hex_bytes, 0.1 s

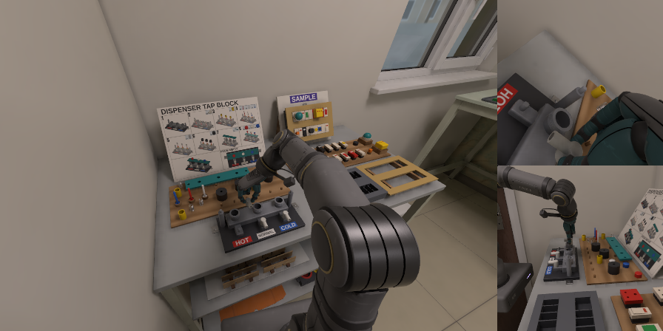R 0 449 397, 0 100 1, -99 0 -14, 5, tips 13 27 105, 13 53 106, 6 37 58. Camera 539, 0 62 79, 100 0 0

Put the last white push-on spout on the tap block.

8A385682D800800800FFF800800800800800800800800800
